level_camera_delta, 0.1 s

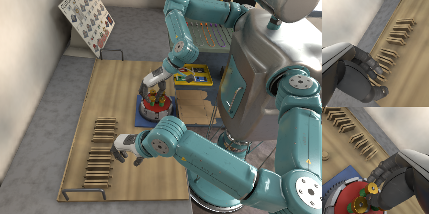R 14 592 617, -1 100 0, -98 -1 -19, 19, tips 9 29 124, 24 61 125, 6 64 125. L -45 577 337, 0 100 -1, 91 0 -41, 25, tips 15 -27 124, 24 -67 125, 6 -67 125. Base. Camera 1552, 6 72 69, 100 -8 0

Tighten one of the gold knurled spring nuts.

R500500500500500500505t501497500i500503500m500503500 L500500500500500500501t500500500i500500500m500500500 B500500500
